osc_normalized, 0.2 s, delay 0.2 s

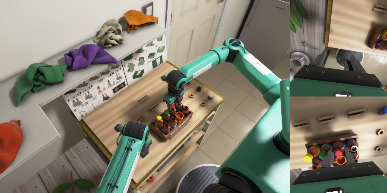R 506 -20 126, -1 -1 -100, 1 -100 1, 40. L 407 306 183, 0 0 -100, 1 -100 0, 80. Base. Camera 163 466 953, 47 -40 -79, -68 -74 -3

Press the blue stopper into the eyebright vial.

[0.069, -0.135, 0.122, 0.000, 0.000, 0.000, 0.27, 0.000, 0.000, 0.000, 0.000, 0.000, 0.000, -0.46, 0.000, 0.000, 0.000]
